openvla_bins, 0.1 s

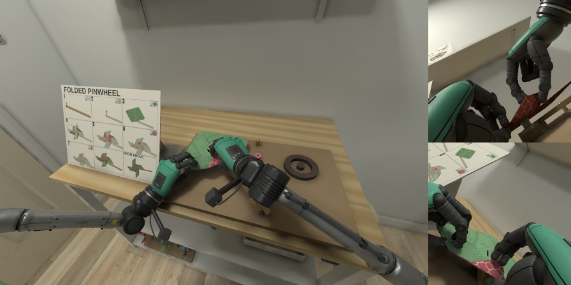R 12 50 502, -18 31 93, -38 -90 22, 23, tips 15 28 125, 24 66 126, 6 65 126, -10 40 66, -22 39 60. L -63 68 518, 62 -24 75, -19 88 44, 0, tips 15 -37 124, 22 -48 118, 5 -48 115, -10 -40 66, -22 -39 59. Base. Head 17 26. Camera 439, -7 -77 -64

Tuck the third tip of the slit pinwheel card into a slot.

127 127 129 114 132 122 60 128 128 128 128 128 128 128 128 128 128 128 128 128 128 128 128 128 128 128 128 128 1 128 128 128 128 128 128 128 128 128 128 128 128 128 128 128 128 128 128 128 128
